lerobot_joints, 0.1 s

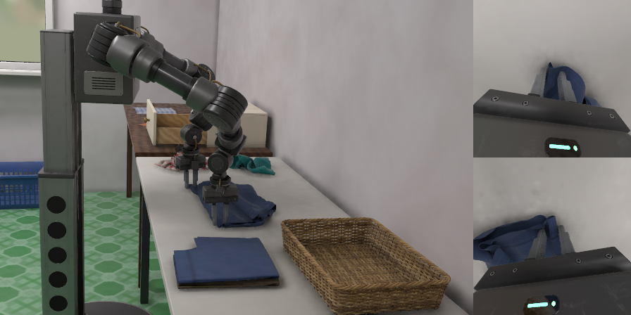R joints 68 21 -117 94 -55 -25 63, 423 -172 15, 4 0 -100, -99 -12 -4, 25. L joints 65 31 -121 109 -53 -36 94, 339 229 14, 4 1 -100, 93 36 4, 24. Torso joints 851. Base. Camera 246 -1867 666, 12 96 -24, 99 -11 6
{"right_j1.pos": 67.8, "right_j2.pos": 21.3, "right_j3.pos": -117.1, "right_j4.pos": 94.0, "right_j5.pos": -54.8, "right_j6.pos": -25.2, "right_j7.pos": 63.2, "right_grip.pos": 23, "left_j1.pos": 64.9, "left_j2.pos": 30.8, "left_j3.pos": -121.1, "left_j4.pos": 109.4, "left_j5.pos": -53.3, "left_j6.pos": -36.5, "left_j7.pos": 94.5, "left_grip.pos": 22, "t1.pos": 851.2, "forward.pos": 0.0, "left.pos": 0.0, "turn_left.pos": 0.0}

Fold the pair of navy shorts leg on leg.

{"right_j1.pos": 67.7, "right_j2.pos": 21.1, "right_j3.pos": -117.1, "right_j4.pos": 93.0, "right_j5.pos": -54.5, "right_j6.pos": -24.7, "right_j7.pos": 62.5, "right_grip.pos": 17, "left_j1.pos": 64.9, "left_j2.pos": 31.0, "left_j3.pos": -121.0, "left_j4.pos": 108.5, "left_j5.pos": -52.9, "left_j6.pos": -35.8, "left_j7.pos": 93.5, "left_grip.pos": 16, "t1.pos": 850.6, "forward.pos": 0.0, "left.pos": 0.0, "turn_left.pos": 0.0}
